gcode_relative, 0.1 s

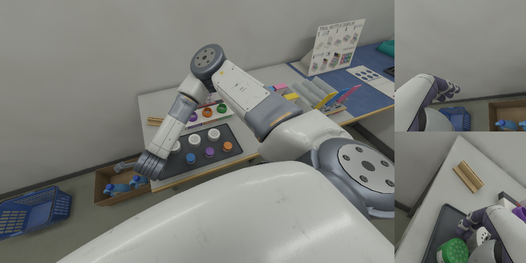R 387 16 44, 0 -1 -100, 96 -28 0, 56, tips 15 11 124, 24 81 126, 7 83 125, -10 41 66, -21 40 59. L 420 305 450, 0 0 -100, -93 -36 0, 96, tips 15 12 123, 21 -106 124, 4 -106 125, -13 -107 122, -28 -104 102. Base. Head -26 57. Camera 113 -31 605, 49 -24 -84, -44 -90 0

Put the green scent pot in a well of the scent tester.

T1 G91 G1 X0.0 Y0.0 Z0.0 A0.0 B0.0 C0.0 S51.5
T1 M100 (thumb) 0.0 -2.1 0.0
T1 M100 (index) 0.0 2.3 1.0
T1 M100 (middle) 0.0 -2.1 1.0
T1 M100 (ring) 0.0 -1.0 0.6
